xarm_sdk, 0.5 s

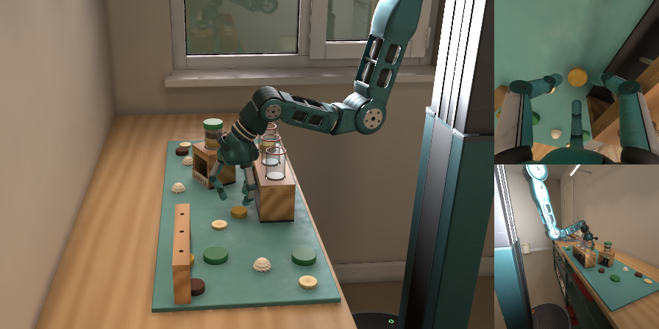R 478 84 71, 0 0 -100, -100 9 0, 53, tips 0 -35 153, 30 17 153, -30 17 153. Base. Camera 599 1333 703, -10 -91 -40, -99 11 0
arm.set_servo_cartesian([477.9, 84.4, 70.9, 179.8, 0.1, -95.4])
arm.set_gripper_position(305)
arm.move_thumb(0.0, -34.9, 152.5)
arm.move_index(30.1, 17.4, 152.8)
arm.move_middle(-30.1, 17.4, 152.8)
base.move(0.0, 0.0, 0.0)

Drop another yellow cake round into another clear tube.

arm.set_servo_cartesian([476.1, 85.6, 32.2, 180.3, 0.1, -95.4])
arm.set_gripper_position(173)
arm.move_thumb(0.0, -22.2, 152.5)
arm.move_index(18.7, 11.1, 152.8)
arm.move_middle(-18.7, 11.2, 152.8)
